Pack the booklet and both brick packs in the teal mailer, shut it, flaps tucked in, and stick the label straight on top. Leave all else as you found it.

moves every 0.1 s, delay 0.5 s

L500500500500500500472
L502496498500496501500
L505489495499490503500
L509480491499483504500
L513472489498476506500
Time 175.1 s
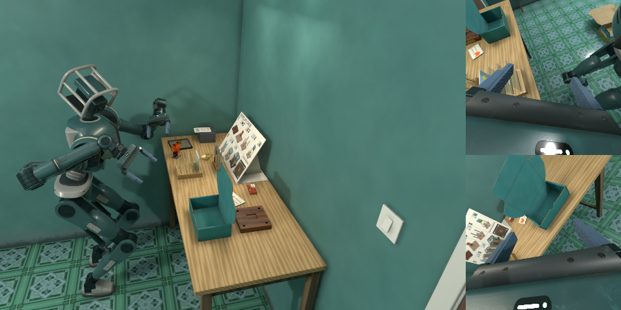C528 R417690559581558494464541416110e312682524 L401705678505559419407532518110e367734753

L516468488498471507500
L517468488497470508500e520470493
L518469489497470508500e521468490
L520472492497470508500e519466490
L524475497497470507500e516465490
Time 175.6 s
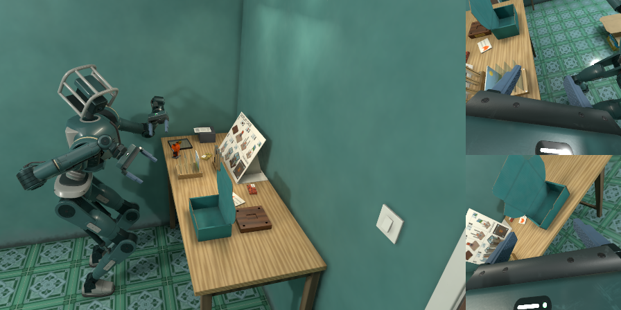C528 R417690559581558494464541416110e312682524 L405697675519558421404527496082e370729753

L528479501497470507500e514468488
L532484505498470508500e511467490
L534488509497470508500e505464498
L537493514497469507500e503470499
Re500501500 L539498518497470507500e501472500
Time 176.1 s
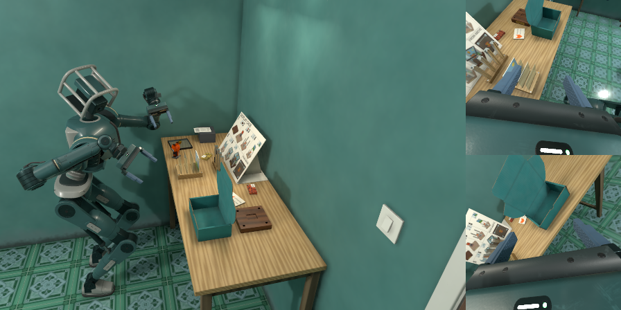C528 R417690559581558494464541416110e312682524 L415682671550559437417512446082e380711749

L542505521498470508500e501477498
L543510525498470508500e502483495
L543516528497470508500
L543521529497470507500
L542528531498470508500
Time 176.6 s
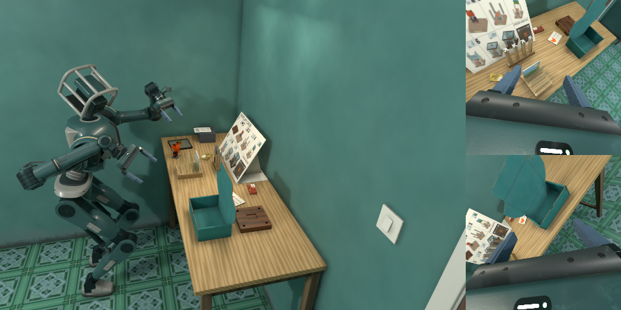C528 R417691559581558494464541416110e312682525 L433677676568565467456500410082e384695747

L540533532498471508500
L537539532498471508500
L532544530498471508500e506505485
L527549528498470508500e505504485
L521552526498470507500
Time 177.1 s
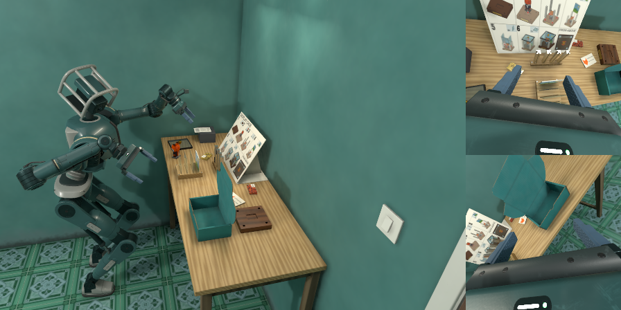C528 R417690559581558494464541416110e312682524 L455686691567574501510492401082e386690742

L514554522497470507500
Re500501500 L505557517497471508500e506512479
L498557512498472508500e504512480
L493557509498474507500e504516481
L493553506498480506500
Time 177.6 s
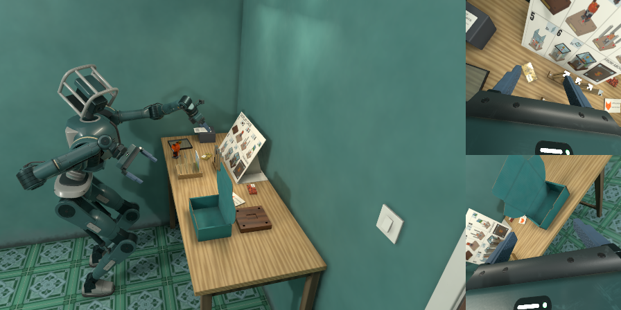C528 R417690559581558494464541416110e312681525 L471708707548582529560493420082e389692734

L495547505499487504500
L498538503
L500530502500498500500
L501519502
L500509501
